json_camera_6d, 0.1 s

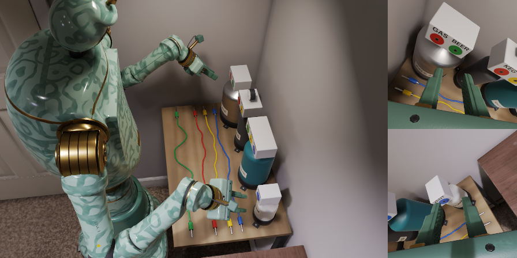R 142 221 1040, 73 25 64, -10 96 -26, 30. L 73 -214 1372, 73 37 58, 32 56 -76, 29. Base. Camera 1998, 1 -62 -79
{"right": {"position": [0.142, 0.221, 1.040], "rotation": [0.678, -0.127, -0.724, -0.098, 0.961, -0.260], "gripper": 0.030}, "left": {"position": [0.073, -0.214, 1.372], "rotation": [0.609, -0.738, -0.292, 0.316, 0.563, -0.763], "gripper": 0.029}, "base": [0.000, 0.000, 0.000]}

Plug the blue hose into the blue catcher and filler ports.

{"right": {"position": [0.147, 0.225, 1.038], "rotation": [0.740, 0.004, -0.672, -0.231, 0.941, -0.248], "gripper": 0.030}, "left": {"position": [0.070, -0.216, 1.381], "rotation": [0.638, -0.743, -0.203, 0.436, 0.566, -0.700], "gripper": 0.029}, "base": [0.000, 0.000, 0.000]}
